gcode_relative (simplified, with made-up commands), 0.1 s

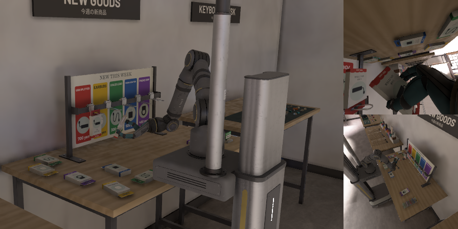R 481 14 167, 85 45 29, -24 81 -53, 52, tips 12 6 105, 18 71 105, 3 71 105. Base. Camera -682 1275 622, 57 -79 -22, -81 -59 3

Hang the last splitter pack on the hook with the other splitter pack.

G91 G1 X5.7 Y2.7 Z-1.2 A3.0 B4.5 C-3.2 S37.7
